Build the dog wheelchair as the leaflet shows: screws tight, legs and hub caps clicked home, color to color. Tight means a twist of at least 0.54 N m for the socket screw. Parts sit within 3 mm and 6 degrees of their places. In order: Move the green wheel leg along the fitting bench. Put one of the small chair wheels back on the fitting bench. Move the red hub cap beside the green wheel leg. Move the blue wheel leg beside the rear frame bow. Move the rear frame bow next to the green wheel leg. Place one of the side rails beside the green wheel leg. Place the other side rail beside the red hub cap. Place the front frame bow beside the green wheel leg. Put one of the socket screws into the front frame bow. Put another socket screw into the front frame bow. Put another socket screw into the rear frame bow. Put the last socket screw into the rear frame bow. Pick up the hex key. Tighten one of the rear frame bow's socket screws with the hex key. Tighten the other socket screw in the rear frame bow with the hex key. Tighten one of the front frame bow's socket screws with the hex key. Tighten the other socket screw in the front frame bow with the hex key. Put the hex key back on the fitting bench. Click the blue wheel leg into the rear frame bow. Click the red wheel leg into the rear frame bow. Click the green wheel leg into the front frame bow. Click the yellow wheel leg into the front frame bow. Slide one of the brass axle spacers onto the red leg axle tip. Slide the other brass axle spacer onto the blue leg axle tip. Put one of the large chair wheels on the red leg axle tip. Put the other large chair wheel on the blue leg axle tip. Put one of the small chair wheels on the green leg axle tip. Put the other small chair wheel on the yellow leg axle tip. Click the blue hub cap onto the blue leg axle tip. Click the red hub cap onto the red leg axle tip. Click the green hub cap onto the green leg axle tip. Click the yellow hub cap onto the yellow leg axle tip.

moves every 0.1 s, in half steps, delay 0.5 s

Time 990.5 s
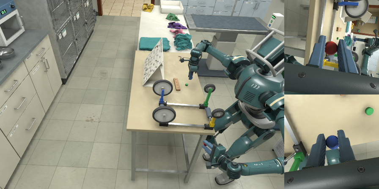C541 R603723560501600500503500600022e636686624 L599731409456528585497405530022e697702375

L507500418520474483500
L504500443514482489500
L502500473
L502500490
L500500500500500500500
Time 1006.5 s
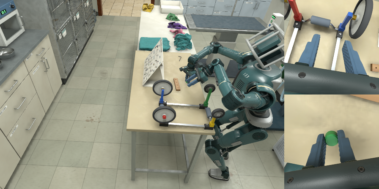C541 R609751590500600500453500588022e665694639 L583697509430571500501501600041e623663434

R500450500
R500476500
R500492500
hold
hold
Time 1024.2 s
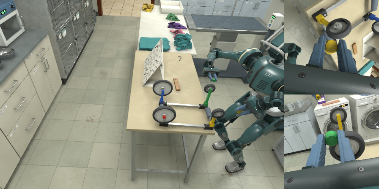C541 R636708535496501400400502504022e676719654 L645701446456580540432441544022e736685406

L481538510528494495500
L491520506514496497500
hold
R500500500 L500500500500500500500
hold
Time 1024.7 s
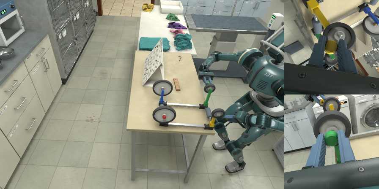C541 R633720537496501400400502504022e679726652 L637720451457559568424436508022e735693406

hold
hold
hold
R499500501
L500500503
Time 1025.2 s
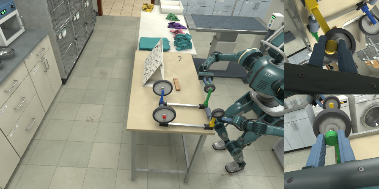C541 R633720537496501400400502504022e679726652 L636722452457555571423436502022e734694406

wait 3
R500500497 L486500500501502499500
R500500494 L470500501503502500500
R499500493 L465502504503502500500
R499500493 L469502502
R499500493 L482500507
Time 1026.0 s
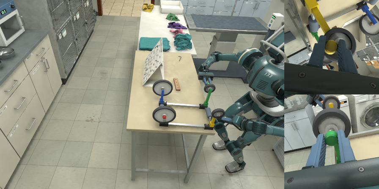C541 R633720537496501400400502504022e679726652 L635722452457555571423436503022e734694406

R499500493 L493500510
hold
L500500503
R500500500
hold
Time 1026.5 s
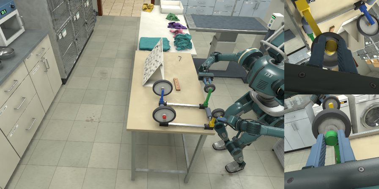C541 R632720535496501400400502504022e678726651 L628723453458554573423437503022e726695407

R501500499
R500500494 L500500506503502500500
R502500490 L501500510
R500500489 L500500511
R500500489499500501500 L500500511
R500500489 L500500511
R500500489 L500500511
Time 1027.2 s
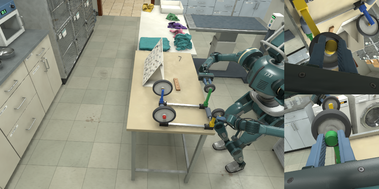C541 R633720535496501400400502504022e677726650 L628723454458554573423436503022e726695407

R500500489 L501500510
R500500489 L501500510
R499500487 L500500511
R499500484 L501500516
R500500486
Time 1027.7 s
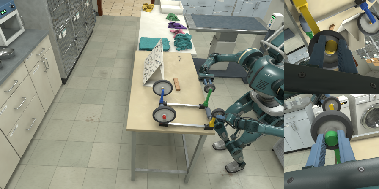C541 R633720532496500400400501504022e675727648 L628723457458553574423436502022e725695407

hold
hold
R500500492
R499500496 L501500516
R499500499
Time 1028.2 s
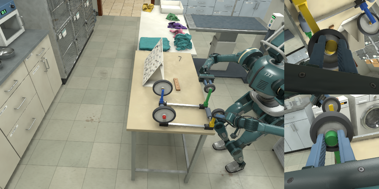C541 R632720530496501400400501504022e674727648 L628723458457554572423436502022e726695407

R497500503 L498500516
R497500506
R498500507
R499500504
hold
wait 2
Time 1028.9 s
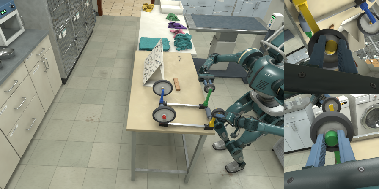C541 R632720531496500400400501504022e675728648 L628722459458554573423436502022e725695408

hold
R499500499500500500510 L500500503500502500510
R499500499500500500507
hold
R500500500
hold
L500502500500500500492
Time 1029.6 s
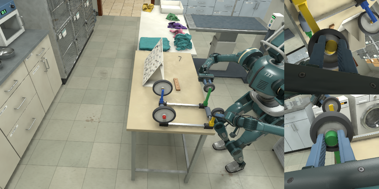C541 R632720532496501400400501504022e675727648 L628722460458553573423436502022e725695408

hold
L500500500
R501500504500500500509 L500500500500500500512
R501500510
R500500523500500497500 L503496494500500500511
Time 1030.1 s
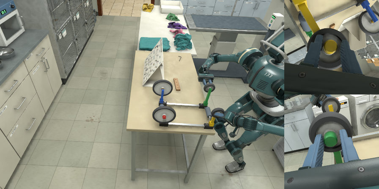C541 R632720532496500400400501504029e675727648 L628723460459553574423436503027e725695408

R498496538502498493500 L507488485
R492490538505496476512 L512476478
R483484520508492453500 L514462475500498500500e517482495
R477480503509490438500 L509442480499498499510
R475478497512490432500 L502418493497496497500
